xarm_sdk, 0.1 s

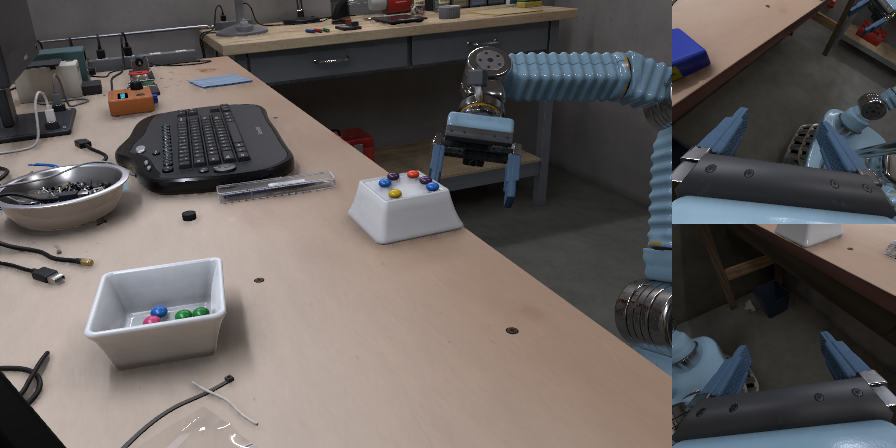R 365 -285 853, 49 68 -55, 85 -50 14, 94. L 392 295 880, 27 -76 -59, -91 -40 9, 94. Camera 789 437 1165, -27 -88 -39, -95 32 -6
right.set_servo_cartesian([365.2, -285.4, 852.7, 165.7, -55.7, 71.4])
right.set_gripper_position(850)
left.set_servo_cartesian([392.5, 295.3, 880.1, 171.1, -53.2, -59.0])
left.set_gripper_position(850)

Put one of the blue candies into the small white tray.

right.set_servo_cartesian([365.4, -286.1, 877.3, 165.6, -55.8, 71.5])
left.set_servo_cartesian([392.0, 295.2, 904.6, 171.1, -53.2, -59.1])
